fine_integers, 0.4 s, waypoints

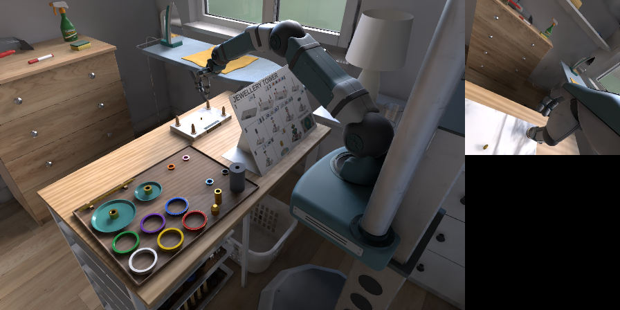R 813 -103 942, 7 4 -100, 97 -22 6, 33, tips 15 23 124, 24 71 125, 6 71 125. Base. Camera -139 668 1534, 56 -56 -61, -71 -71 0
81282,-10313,94225,24421,19486,1260,3303,1484,2277,12423,2398,7069,12524,585,7092,12484,0,0,0

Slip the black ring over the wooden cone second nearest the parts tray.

73388,1308,100672,22774,21618,871,3299,1473,2288,12423,2398,7063,12526,582,7096,12480,2,1,1
